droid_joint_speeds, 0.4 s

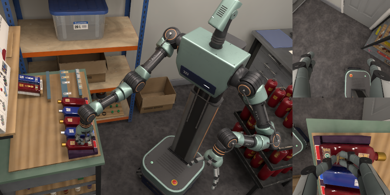R joints 48 4 40 -1 -82 25, 668 -291 86, 11 -6 -99, 88 -46 13, 5, tips 0 -19 144, 12 4 145, -12 2 145. L joints -11 41 137 32 -92 119, 421 311 212, 43 0 -90, 0 -100 0, 126, tips 0 75 145, 12 -74 147, -12 -74 147. Torso joints 785. Base. Camera 1157 427 1331, -58 -41 -71, -67 73 13

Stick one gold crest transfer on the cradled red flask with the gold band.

[0.00, 0.00, -0.01, 0.00, 0.00, 0.00, 0.83, 0.000, -0.040, 0.007, 0.000, 0.000, 0.000, 0.000, 0.000, 0.000, 0.00, -0.01, 0.00, 0.00, 0.00, 0.00, 0.00, 0.000, 0.000, 0.000, 0.000, 0.000, 0.000, 0.000, 0.000, 0.000, 0.000, 0.000, 0.000, 0.000]
